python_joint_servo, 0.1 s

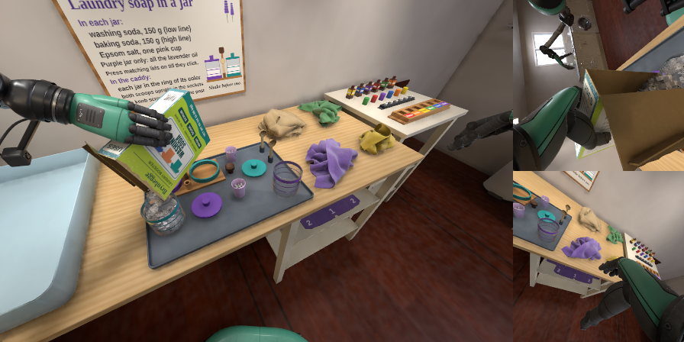R joints 2 67 42 123 83 -95 6, 395 -390 284, 0 0 -100, 97 25 0, 96, tips 15 -12 123, 21 106 124, 4 106 125, -13 107 122, -28 104 102. L joints 27 58 6 112 108 -81 -103, 483 259 267, 72 -29 -63, 40 92 3, 49, tips 15 -13 125, 21 -77 125, 4 -77 125, -12 -76 122, -27 -75 109. Torso joints 241. Base. Head 3 37. Camera 141 5 497, 72 4 -70, 5 -100 -1
right.servo_j([0.026, 1.170, 0.732, 2.143, 1.451, -1.650, 0.097])
right.gripper.move(0.096)
right.move_thumb(0.015, -0.012, 0.123)
right.move_index(0.021, 0.106, 0.124)
right.move_middle(0.004, 0.106, 0.125)
right.move_ring(-0.013, 0.107, 0.122)
right.move_little(-0.028, 0.104, 0.102)
left.servo_j([0.476, 1.008, 0.100, 1.951, 1.884, -1.407, -1.802])
left.gripper.move(0.049)
left.move_thumb(0.015, -0.013, 0.125)
left.move_index(0.021, -0.077, 0.125)
left.move_middle(0.004, -0.077, 0.125)
left.move_ring(-0.012, -0.076, 0.122)
left.move_little(-0.027, -0.075, 0.109)
torso.move(0.241)
base.move(0.000, 0.000, 0.000)
head.move(0.050, 0.644)

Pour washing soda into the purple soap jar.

right.servo_j([0.025, 1.164, 0.740, 2.149, 1.451, -1.656, 0.097])
left.servo_j([0.462, 1.007, 0.117, 1.959, 1.887, -1.404, -1.806])
left.gripper.move(0.034)
left.move_thumb(0.013, -0.044, 0.118)
left.move_index(0.020, -0.062, 0.123)
left.move_middle(0.004, -0.068, 0.123)
left.move_ring(-0.012, -0.073, 0.121)
left.move_little(-0.027, -0.074, 0.109)
